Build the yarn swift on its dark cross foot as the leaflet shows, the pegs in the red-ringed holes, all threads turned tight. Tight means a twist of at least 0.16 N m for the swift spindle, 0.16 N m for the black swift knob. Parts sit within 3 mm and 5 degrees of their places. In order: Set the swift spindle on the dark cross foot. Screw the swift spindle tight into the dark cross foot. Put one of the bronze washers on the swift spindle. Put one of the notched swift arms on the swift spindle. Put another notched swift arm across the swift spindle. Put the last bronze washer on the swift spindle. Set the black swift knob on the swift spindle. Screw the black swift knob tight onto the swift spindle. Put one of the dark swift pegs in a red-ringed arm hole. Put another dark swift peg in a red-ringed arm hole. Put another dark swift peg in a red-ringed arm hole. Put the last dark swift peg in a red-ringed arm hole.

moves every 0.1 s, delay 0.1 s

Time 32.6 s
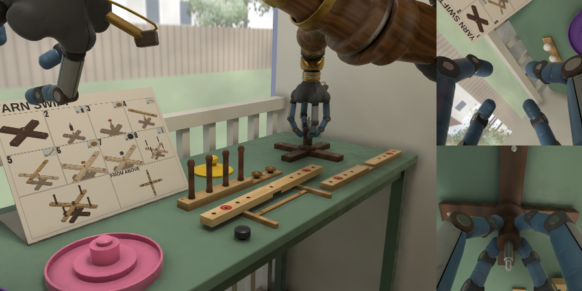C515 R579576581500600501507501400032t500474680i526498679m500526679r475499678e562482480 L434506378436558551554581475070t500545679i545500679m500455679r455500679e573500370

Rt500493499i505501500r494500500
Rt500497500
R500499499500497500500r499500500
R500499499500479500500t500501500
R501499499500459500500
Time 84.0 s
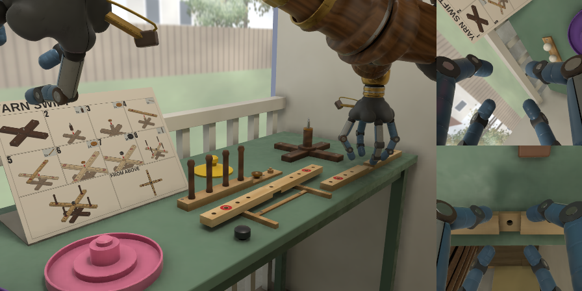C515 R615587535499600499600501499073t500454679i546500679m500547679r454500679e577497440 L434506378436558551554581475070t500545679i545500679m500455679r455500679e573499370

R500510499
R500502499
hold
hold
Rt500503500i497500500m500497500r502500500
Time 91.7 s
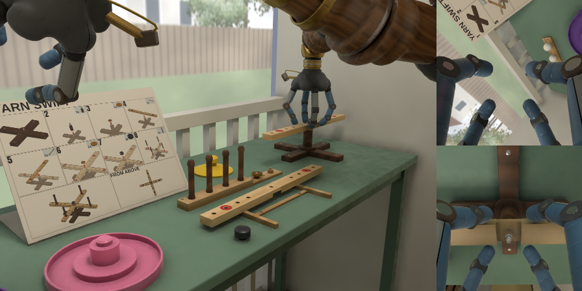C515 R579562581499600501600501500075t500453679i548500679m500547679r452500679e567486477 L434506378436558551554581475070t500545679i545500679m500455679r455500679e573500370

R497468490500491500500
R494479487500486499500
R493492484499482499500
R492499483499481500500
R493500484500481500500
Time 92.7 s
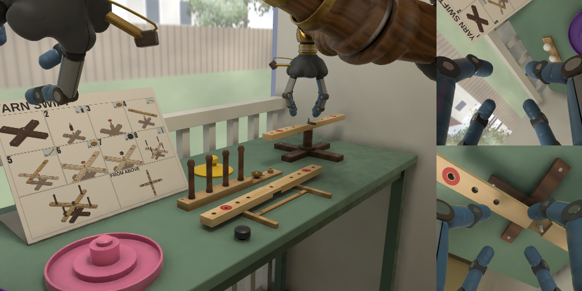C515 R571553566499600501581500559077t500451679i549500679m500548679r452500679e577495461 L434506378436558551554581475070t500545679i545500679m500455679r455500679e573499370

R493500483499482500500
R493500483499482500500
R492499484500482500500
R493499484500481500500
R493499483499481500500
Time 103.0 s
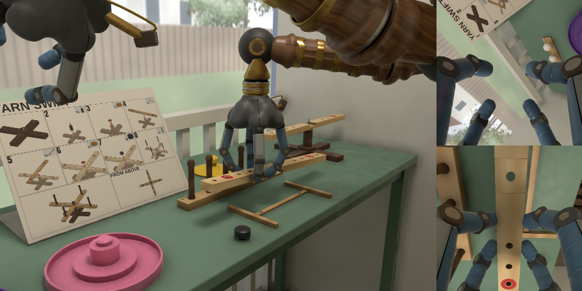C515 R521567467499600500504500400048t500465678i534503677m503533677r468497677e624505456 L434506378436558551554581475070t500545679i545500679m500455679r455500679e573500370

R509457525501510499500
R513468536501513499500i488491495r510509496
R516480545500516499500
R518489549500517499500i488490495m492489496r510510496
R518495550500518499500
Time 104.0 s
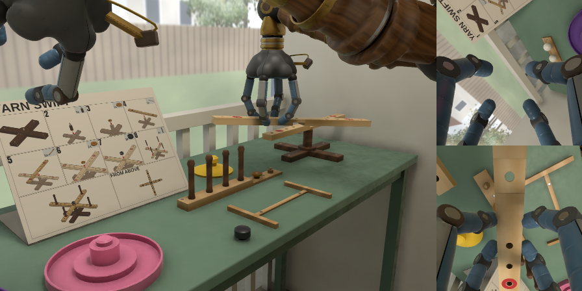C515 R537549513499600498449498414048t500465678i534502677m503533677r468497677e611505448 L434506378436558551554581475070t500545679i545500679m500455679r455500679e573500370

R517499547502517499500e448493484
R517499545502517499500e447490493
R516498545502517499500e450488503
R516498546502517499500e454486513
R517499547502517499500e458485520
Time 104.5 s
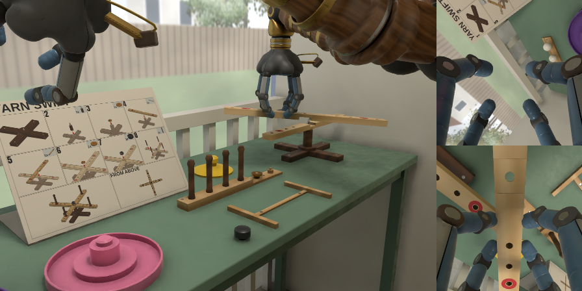C515 R546549539499600498424498436048t500465678i534502677m503533677r468497677e584499447 L434507378436558551554581475070t500545679i545500679m500455679r455500679e573499370

R517499548502517498500e462483527
R517498549502517498500e466481532
R517497551502518499500e470479537
R517498551502518499500e475478540
R518498551502518499500e480477543
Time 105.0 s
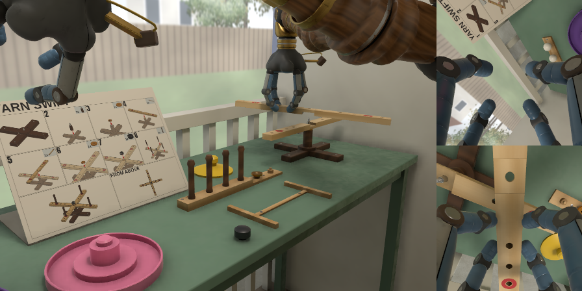C515 R556549566499600498407498464048t500465678i534502677m502533677r468497677e566489467 L434506378436558551554581475070t500545679i545500679m500455679r455500679e573499370

R518497551502518499500t501509495r511511495e485476545
R517499549502518499500e490476546
R514508542502515499500e497479540
R511518532502512499500e503485532
R506521517502507499500e505493518
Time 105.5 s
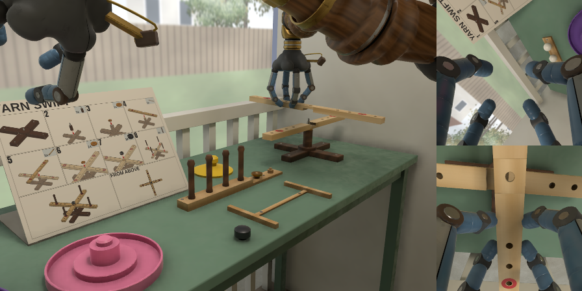C515 R565553592499600499400499495048t500465677i534502677m503533677r468497677e563477490 L434506378436558551554581475070t500545679i545500679m500455679r455500679e573499370

R502518505e504500506
R499510499
R499502498501500500500
hold
hold
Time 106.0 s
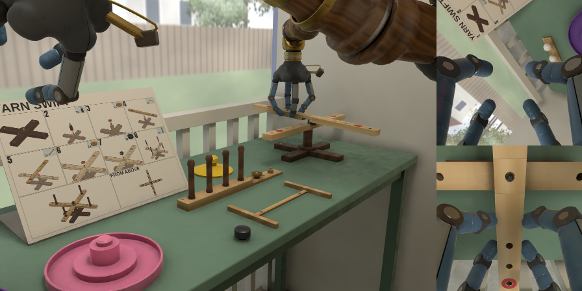C515 R566560595499600500400499499048t500465677i534502677m503533677r468497677e564477491 L434506378436558551554581475070t500545679i545500679m500455679r455500679e573499370

hold
hold
R500498498
R500497497
hold
hold
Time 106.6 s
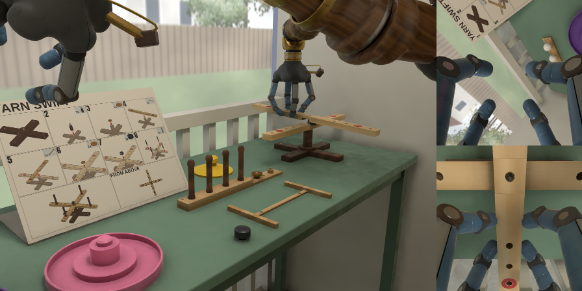C515 R566559595499600500400499499048t500465677i534502677m503533677r468497677e564477490 L434506378436558551554581475070t500545679i545500679m500455679r455500679e573499370

hold
R499501500498500498500
R499503500496499496500
R499503500496499496500
R498501500497500497500
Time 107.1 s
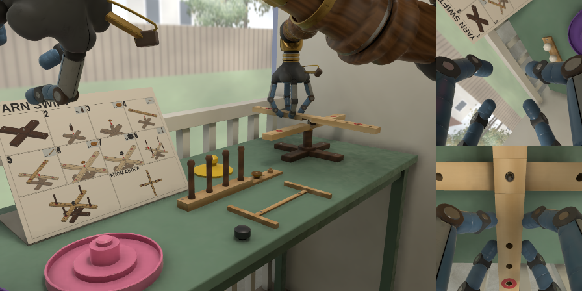C515 R565561595503600496400503498048t500465677i534502677m503533677r468497677e564475494 L434506378436558551554581475070t500545679i545500679m500455679r455500679e573499370

R499499500
hold
hold
hold
Rt501509496m489489495
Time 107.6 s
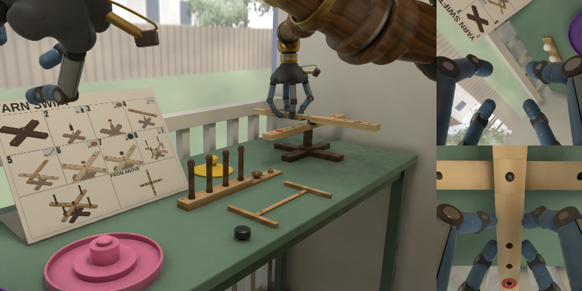C515 R565561595504600495400504498048t500465677i534502677m503533677r468497677e564474495 L434506378436558551554581475070t500545679i545500679m500455679r455500679e573499370

hold
R500501498
R500504498
R500505498
R500505499
R501503499
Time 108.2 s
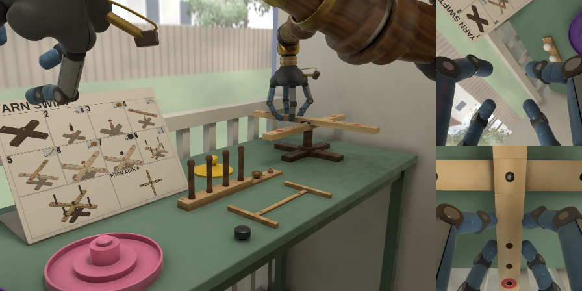C515 R565564595504600495400504498048t500465677i534502677m503533677r468497677e565475496 L434506378436558551554581475070t500545679i545500679m500455679r455500679e573499370

hold
R500499498
hold
hold
R500503499
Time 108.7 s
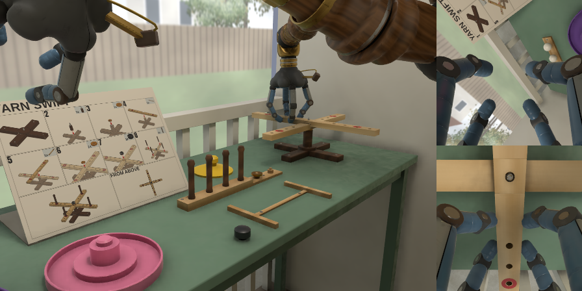C515 R565565595504600495400504498048t500465677i534502677m502533677r468497677e565475496 L434506378436558551554581475070t500545679i545500679m500455679r455500679e573499370

R500507499
R500505498
R500500498
hold
hold
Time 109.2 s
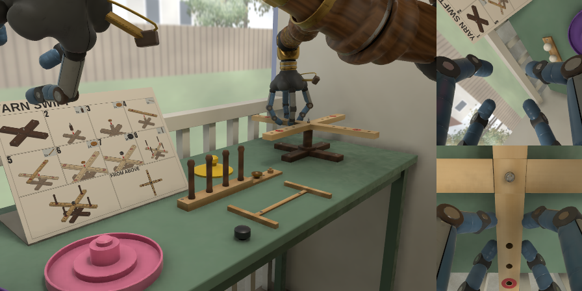C515 R565568595504600495400504498048t500465677i534502677m502533677r468497677e566475497 L434506378436558551554581475070t500545679i545500679m500455679r455500679e573499370

Rt501507497i491492496m492492496r508508496
R500498498500500500500t500502499i497497499m497497499r503503499
Rt500499500i501500500m500501500r499500500
Rt500499500i501500500r499500500
R501499499500500500500t500498500i502499500m499502500r498501500
Rt500498500i502499500m499502500r497501500
Rt500494500i506498500m498508500r492502500
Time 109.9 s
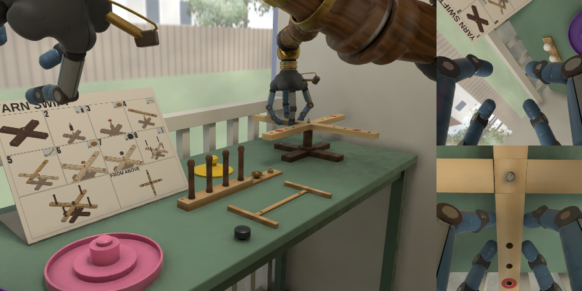C515 R565568595504600495400504498054t500462678i537503678m503535677r465497677e566475497 L434506378436558551554581475070t500545679i545500679m500455679r455500679e573499370

Rt500492501i509498501m497510501r488503501
Rt500494501r491502501
Ri504499501
Rr499501501
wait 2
R500487498t500505500i495500500m500496500r505500500
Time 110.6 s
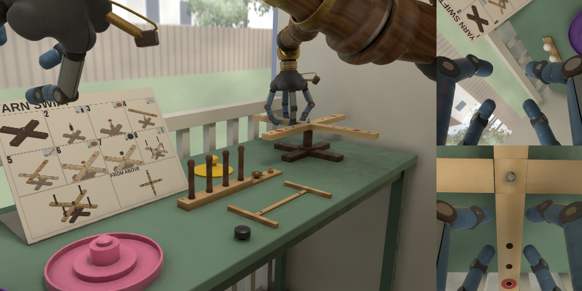C515 R565568595504600495400504498070t500455679i545500679m500545678r454500679e566475497 L434506378436558551554581475070t500545679i545500679m500455679r455500679e573499370

R499476496t500511500i489500500m500490501r510500500
R494473485t500511500i489500500m500489501r512500500e488502484
R489476472500500500500t500502499i496500499m500497499r504500499e486507472
R483484460t500510496i485500494m500486494r516500494e489514461
R480494452500500500500t500502500i497500499m500496499r504500499e495518455
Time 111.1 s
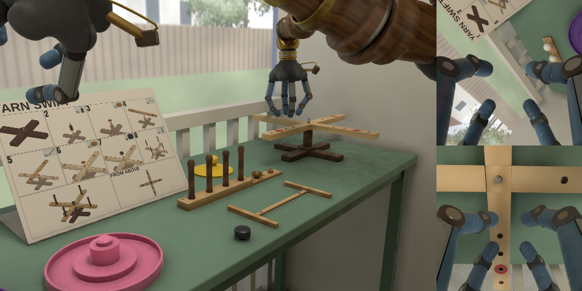C515 R561556588504600496400504498051t500465678i535500678m500536678r465500678e561479483 L434506378436558551554581475070t500545679i545500679m500455679r455500679e573500370

R479500450500500501500t500509497i488500495m500486495r513500495e499518453
R478501450500500501500t500513494i482500491m500480491r519500491e502516455
R478501450t500498501i503500502m500503502r497500502e505515456
R479500450499500501500t500492504i512500506m500512506r488500506e508513458
R480500451499500501500t500490505e510512460
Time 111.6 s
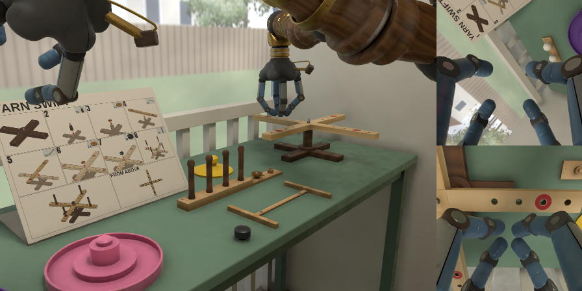C515 R549556561503600498400503498029t500474675i522500674m500522674r479500674e563489457 L434506378436558551554581475070t500545679i545500679m500455679r455500679e573499370

R480500452t500496502e513511463
R480501453499500501500e519512467
R481501454e520511470
R482501454499500500500e517508471
R481501454500500501500e513505471
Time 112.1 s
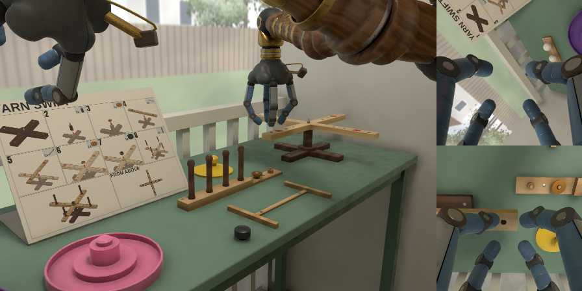C515 R538556536501600500400501499046t500467679i533500678m500533679r468500679e574496437 L434507378436558551554581475070t500545679i545500679m500455679r455500679e573500370

R481505456
R482513457
R485524464
R491534475499500500500e507501488
R496535486e504500494
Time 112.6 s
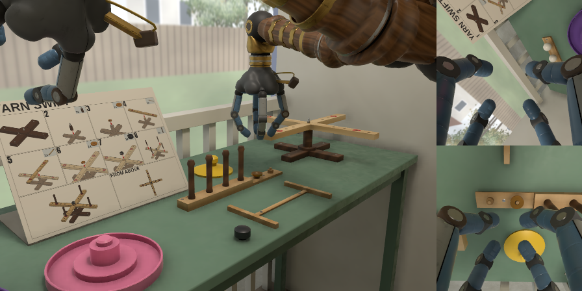C515 R528564515501600501400501498046t500467679i533500678m500533679r468500679e581498425 L434507378436558551554581475070t500545679i545500679m500455679r455500679e573500370

R499528494
R501517499
hold
R501500499
hold
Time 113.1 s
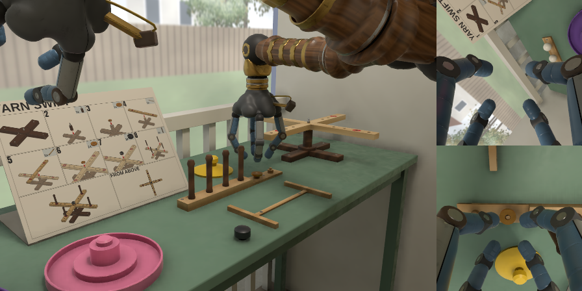C515 R527575513500600500400500499046t500467679i533500678m500533679r468500679e582498425 L434507378436558551554581475070t500545679i545500679m500455679r455500679e573499370

hold
R502508500
R504518500
R504524500
R502526500
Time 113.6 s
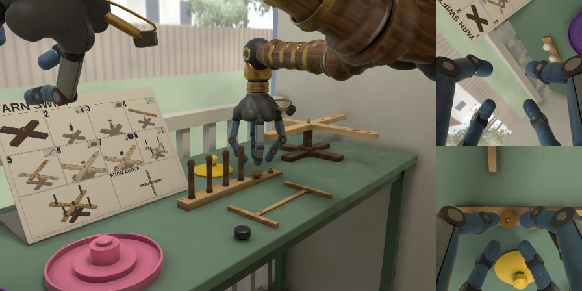C515 R528580513501600500400501498046t500467679i533500678m500533679r468500679e584499426 L434507378436558551554581475070t500545679i545500679m500455679r455500679e573499370

R501522500
R501515500
R501507499
hold
hold
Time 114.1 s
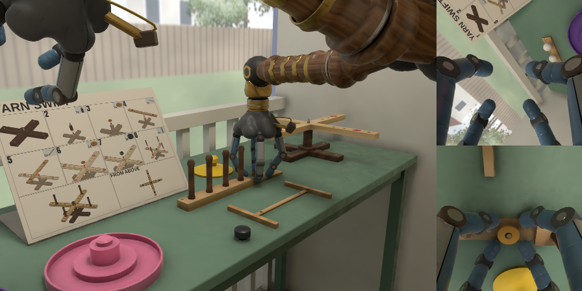C515 R528589513501600500400501499046t500467679i533500678m500533679r468500679e585499428 L434507378436558551554581475070t500545679i545500679m500455679r455500679e573499370

hold
R501499500
Re497499499
hold
hold
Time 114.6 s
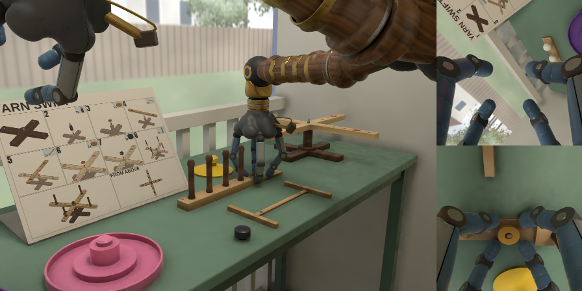C515 R528589513500600500400500498046t500467679i533500678m500533679r468500679e584499427 L434507378436558551554581475070t500545679i545500679m500455679r455500679e573500370

Rt500505500i496500500m500495500r505500500
hold
Rt500505500i496500500r505500500
Rt500505500i496500500m500495500r505500500
Rt500505500i496500500m500495500r505500500
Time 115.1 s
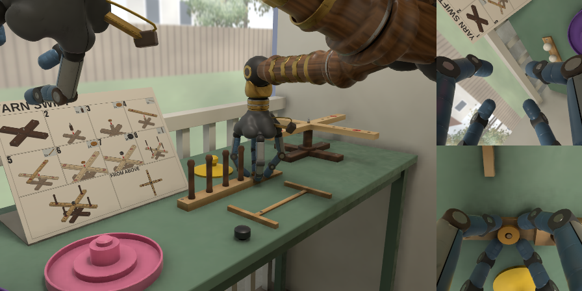C515 R528589513500600500400500498034t500473679i529500679m500527679r473500679e584499427 L434506378436558551554581475070t500545679i545500679m500455679r455500679e573500370

Rt500505500i496500500m500495500r505500500
Rt500505500i495500500m500495500r506500500
Rt500500499i495500500m500500499r500500499
Rt500502499i499500500m499497499r503500499
Rt500505497i495500497m499492496r508500496
Rt500508497i492500495m500489495r511500495
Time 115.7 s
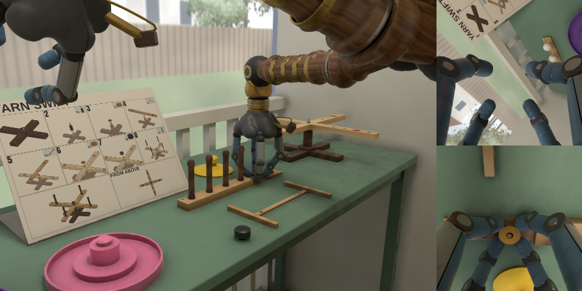C515 R528589513500600500400500498029t500476679i525500679m500525679r476500680e584499427 L434507378436558551554581475070t500545679i545500679m500455679r455500679e573500370

hold
R501493500
R501483500i493499497
R501471499
R501459499e496497493
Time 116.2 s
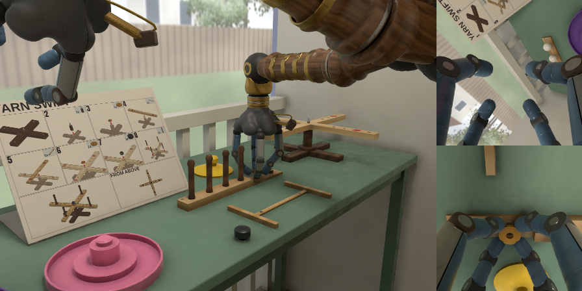C515 R528584513500600500400500498027t500477679i524500678m500524679r477500679e584499426 L434507378436558551554581475070t500545679i545500679m500455679r455500679e573500370

R502451500t500508497i491500496m500488495r511500495e493496494
R504449502t500509496i489500495m500487494r512500494e491497497
R508451508r513501494e490498503
R513454517t500509495e490498511
R520463526e491499519
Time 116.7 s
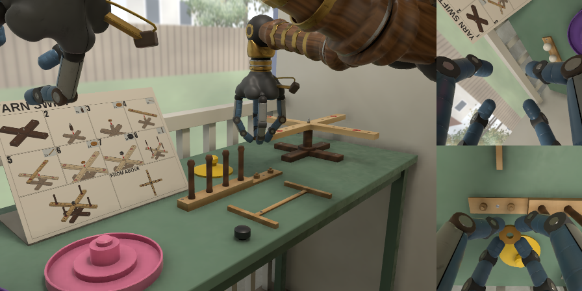C515 R530558515500600501400500498027t500478679i524501678m501524679r478500679e581498426 L434507378436558551554581475070t500545679i545500679m500455679r455500679e573500370

R527474535e492500524
R532485540e493500527
R533493542e493499528
R532498542e493498528
R532499541e492497528
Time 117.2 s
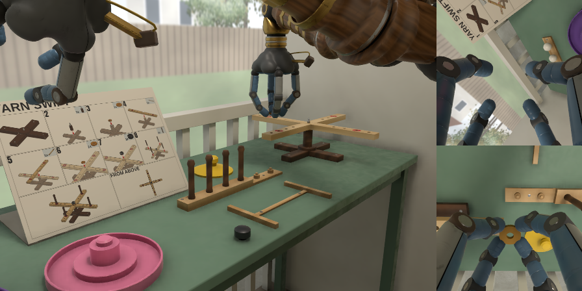C515 R545548535500600499400500498026t500478679i524501678m501524679r478500679e577497440 L434506378436558551554581475070t500545679i545500679m500455679r455500679e573499370

R532500541e491496529
R532500542e490494530
R532499542e490492532
R532499541502501501500e491491533
R532499541e492490535
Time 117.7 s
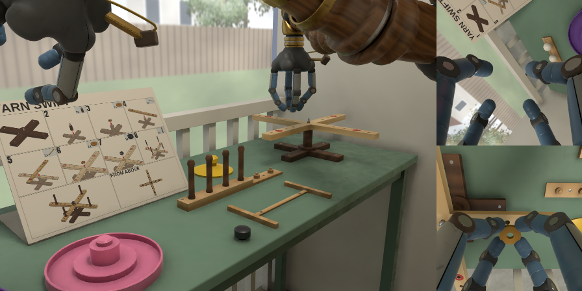C515 R562548558500600499400500498026t500478679i524501678m501524679r478500679e571493458 L434506378436558551554581475070t500545679i545500679m500455679r455500679e573499370

R532499542e493489538
R530502540e496489537
R527508535e500490534
R520513525
R510517513
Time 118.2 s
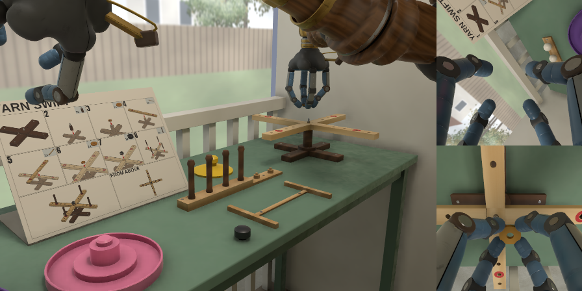C515 R578550579499600499400499499026t500478679i524501678m501524679r478500679e570487477 L434506378436558551554581475070t500545679i545500679m500455679r455500679e573499370

R502514503t500508496i488499494r512501494
R500506498
hold
hold
hold
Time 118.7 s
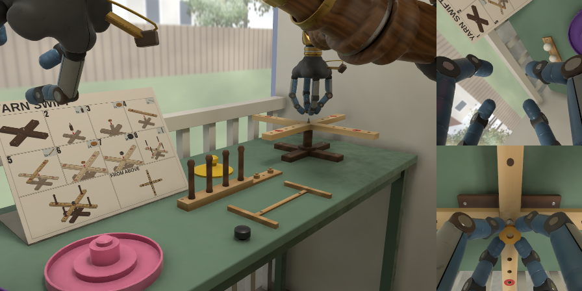C515 R580555581499600500400499499026t500478679i524501678m501524679r478500679e571488477 L434506378436558551554581475070t500545679i545500679m500455679r455500679e573499370

R500508500
R500516500
R501517499
R500513499
R500506498
